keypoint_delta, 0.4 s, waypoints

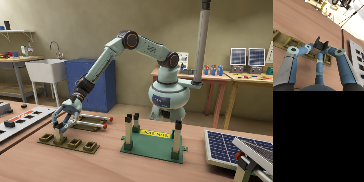R -325 351 532, -22 51 -83, -97 0 26, 13, tips 0 -22 146, 6 9 142, -7 9 142. Base. Camera 416, 0 32 95, 100 -1 0

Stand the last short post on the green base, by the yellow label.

R508459501493500503518500495t500524487i498484495m504483493 B500500500
